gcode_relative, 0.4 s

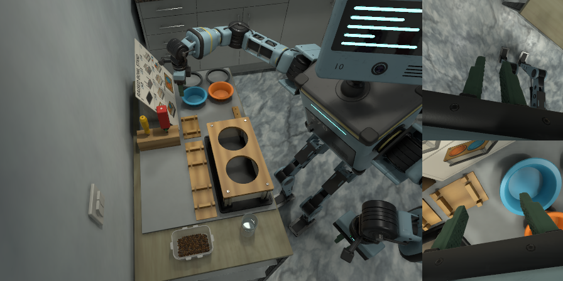R 478 -557 998, 1 1 -100, -56 -83 -1, 72. L 411 335 1052, 0 0 -100, 0 -100 0, 22. Base. Camera 834 319 1858, -29 -51 -81, -86 52 -2

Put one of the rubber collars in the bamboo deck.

T1 G91 G1 X-51.4 Y-75.9 Z-25.0 A-0.1 B0.1 C-6.7 S71.8
